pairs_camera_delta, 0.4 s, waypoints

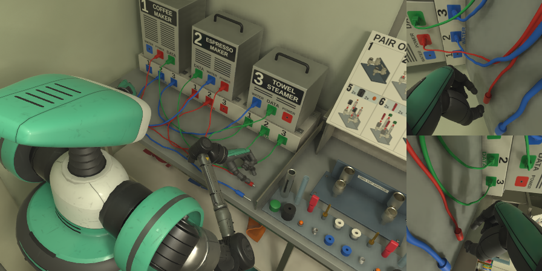R 159 137 1210, 60 78 17, 57 -57 59, 13, tips 15 27 124, 15 67 126, 6 43 74, -10 41 67, -22 40 59. L -346 -155 1474, -64 10 77, -61 54 -58, 13, tips 15 -27 124, 15 -67 125, 6 -43 74, -10 -40 66, -22 -39 59. Base. Camera 983, 4 -71 -71

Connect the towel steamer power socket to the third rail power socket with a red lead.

R: position x=-5 y=+15 z=+12 rotation rx=-0.3 ry=+1.3 rz=+1.4 grip=+1 thumb thumb_x=+0 thumb_y=+0 thumb_z=+0 index index_x=-1 index_y=+0 index_z=+0 middle middle_x=+0 middle_y=+0 middle_z=+0 ring ring_x=+0 ring_y=+0 ring_z=-1 little little_x=+0 little_y=+0 little_z=-1 | L: position x=-6 y=+8 z=+16 rotation rx=+0.0 ry=+0.6 rz=+0.6 grip=+1 thumb thumb_x=+0 thumb_y=+0 thumb_z=+0 index index_x=+0 index_y=+0 index_z=+0 middle middle_x=+0 middle_y=+0 middle_z=+0 little little_x=+0 little_y=+0 little_z=+0 | base forward=+0 left=+0 turn_left=+0.0
